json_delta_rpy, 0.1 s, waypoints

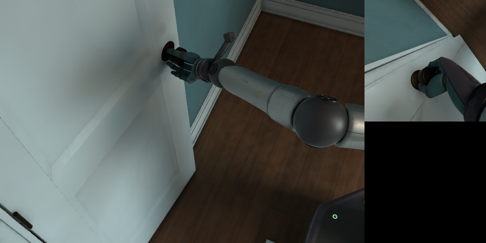R 519 -635 960, 63 -78 -1, -32 -24 -92, 19, tips 18 28 122, 21 68 124, 4 56 123, -12 60 122, -28 88 110. Camera 706 208 1969, -11 -52 -85, -94 34 -8

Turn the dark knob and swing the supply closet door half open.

{"arm": {"position": {"x": -36.9, "y": 47.2, "z": 0.0}, "rotation": {"roll": 4.1, "pitch": -6.4, "yaw": -6.2}, "grip": 0.03, "thumb": {"thumb_x": -8.1, "thumb_y": 33.0, "thumb_z": -14.0}, "index": {"index_x": -0.5, "index_y": -21.6, "index_z": -6.0}, "middle": {"middle_x": 0.0, "middle_y": -5.1, "middle_z": -1.7}, "ring": {"ring_x": 0.0, "ring_y": -0.1, "ring_z": 0.0}, "little": {"little_x": 0.0, "little_y": 1.0, "little_z": 0.0}}}
